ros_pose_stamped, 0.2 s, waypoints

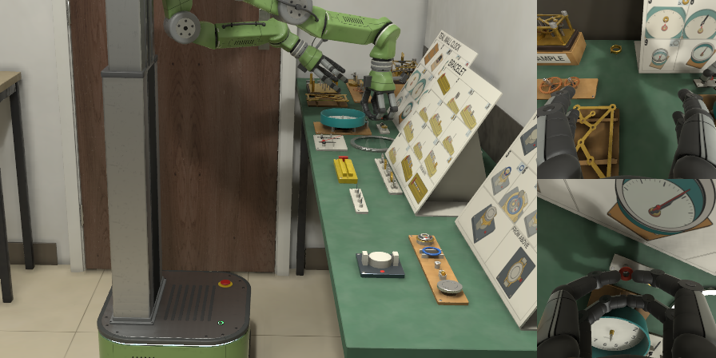R 592 26 26, 0 0 -100, 41 -91 0, 13, tips 18 -14 131, 18 14 131, -18 6 129, -18 -6 129. L 501 268 94, 82 -3 -57, -4 -100 0, 126, tips 18 79 144, 18 -79 144, -18 -79 144, -18 79 144. Base. Camera 268 -2130 587, 0 94 -33, 100 0 2
right_pose: {position: {x: 0.5923, y: 0.0263, z: 0.0260}, orientation: {x: -0.977, y: -0.212, z: 0.002, w: 0.002}}
right_gripper: {position: 0.0126}
right_thumb: {thumb_x: 0.0184, thumb_y: -0.0142, thumb_z: 0.1308}
right_index: {index_x: 0.0184, index_y: 0.0144, index_z: 0.1306}
right_middle: {middle_x: -0.0184, middle_y: 0.0061, middle_z: 0.1294}
right_ring: {ring_x: -0.0184, ring_y: -0.0062, ring_z: 0.1294}
left_pose: {position: {x: 0.5009, y: 0.2683, z: 0.0944}, orientation: {x: 0.887, y: -0.016, z: 0.462, w: 0.010}}
left_gripper: {position: 0.1261}
left_thumb: {thumb_x: 0.0184, thumb_y: 0.0792, thumb_z: 0.1441}
left_index: {index_x: 0.0184, index_y: -0.0790, index_z: 0.1439}
left_middle: {middle_x: -0.0184, middle_y: -0.0791, middle_z: 0.1437}
left_ring: {ring_x: -0.0184, ring_y: 0.0792, ring_z: 0.1438}
base: {forward: 0.0000, left: 0.0000, turn_left: 0.000}

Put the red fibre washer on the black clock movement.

right_pose: {position: {x: 0.5742, y: 0.0229, z: 0.0587}, orientation: {x: -0.977, y: -0.212, z: 0.003, w: 0.001}}
right_gripper: {position: 0.0000}
right_thumb: {thumb_x: 0.0184, thumb_y: -0.0100, thumb_z: 0.1285}
right_index: {index_x: 0.0184, index_y: 0.0079, index_z: 0.1275}
right_middle: {middle_x: -0.0184, middle_y: 0.0021, middle_z: 0.1271}
right_ring: {ring_x: -0.0184, ring_y: -0.0022, ring_z: 0.1271}
left_pose: {position: {x: 0.5006, y: 0.2682, z: 0.0947}, orientation: {x: 0.887, y: -0.016, z: 0.462, w: 0.010}}
left_thumb: {thumb_x: 0.0184, thumb_y: 0.0785, thumb_z: 0.1440}
left_index: {index_x: 0.0184, index_y: -0.0793, index_z: 0.1438}
left_middle: {middle_x: -0.0184, middle_y: -0.0786, middle_z: 0.1436}
left_ring: {ring_x: -0.0184, ring_y: 0.0790, ring_z: 0.1434}
base: {forward: 0.0001, left: 0.0002, turn_left: 0.000}
